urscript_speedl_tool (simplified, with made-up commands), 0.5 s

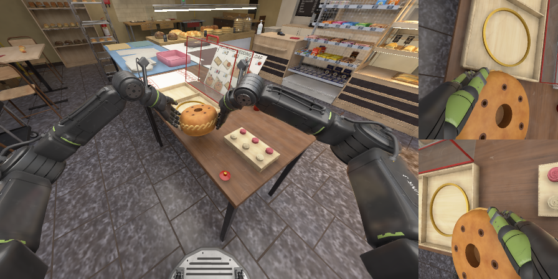R -23 300 474, -89 31 33, 44 78 44, 29, tips 56 104 74, 27 143 97, 4 154 102, -18 145 97, -40 124 85. L -76 297 476, 93 31 22, 38 -79 -49, 30, tips 55 -104 74, 27 -144 96, 4 -153 102, -17 -145 97, -40 -125 83. Base. Camera 479, 0 70 71, 100 0 0

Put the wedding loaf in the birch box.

right: speedl(in_tool([0.000, 0.000, 0.000, 0.00, 0.00, 0.00]), a=5)
right: rq_move(216)
right: set_thumb([0.000, 0.000, 0.000])
right: set_index([0.000, 0.000, 0.000])
right: set_middle([0.000, 0.000, 0.000])
right: set_ring([0.000, 0.000, 0.000])
right: set_little([0.000, 0.000, 0.000])
left: speedl(in_tool([0.000, 0.000, 0.000, 0.00, 0.00, 0.00]), a=5)
left: rq_move(184)
left: set_thumb([0.000, 0.000, 0.000])
left: set_index([0.000, 0.000, 0.000])
left: set_middle([0.000, 0.000, 0.000])
left: set_ring([0.000, 0.001, 0.002])
left: set_little([0.000, 0.000, 0.000])
set_base([0.002, 0.057, -0.031])
